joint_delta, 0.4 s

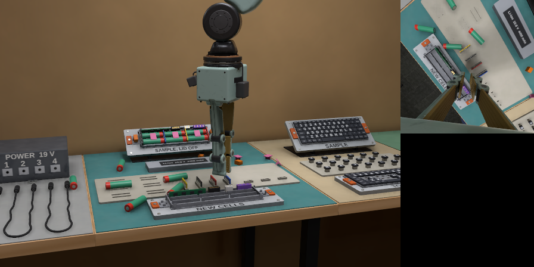R joints 24 36 104 0 40 18, 716 -301 74, 0 1 -100, -67 -74 0, 19. Torso joints 15. Base. Camera 1064 738 421, -26 -93 -24, -96 27 0

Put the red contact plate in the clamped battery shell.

R518512476494512844500 B500500500
